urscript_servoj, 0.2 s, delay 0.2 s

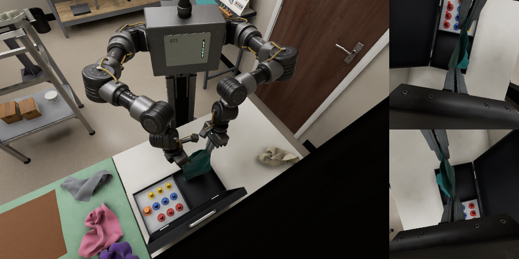R joints 104 17 -103 72 -67 24 41, 633 -93 1082, 4 34 -94, 94 32 16, 3. L joints 105 10 -100 87 -66 5 97, 598 9 1081, 23 -25 -94, -94 -31 -15, 3. Torso joints 788. Base. Camera 961 -159 1835, -53 14 -84, 20 98 5
servoj([1.8135, 0.2983, -1.7924, 1.2635, -1.1622, 0.4191, 0.7134]) # right
rq_move(249) # right
servoj([1.8339, 0.1696, -1.7458, 1.5170, -1.1575, 0.0804, 1.6862]) # left
rq_move(249) # left
set_torso([0.788])
set_base([0.000, 0.000, 0.0000])

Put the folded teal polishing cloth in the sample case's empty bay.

servoj([1.7703, 0.2493, -1.8246, 1.1538, -1.1144, 0.4077, 0.6561]) # right
rq_move(253) # right
servoj([1.7929, 0.1616, -1.7831, 1.4445, -1.1188, 0.0426, 1.6128]) # left
rq_move(255) # left
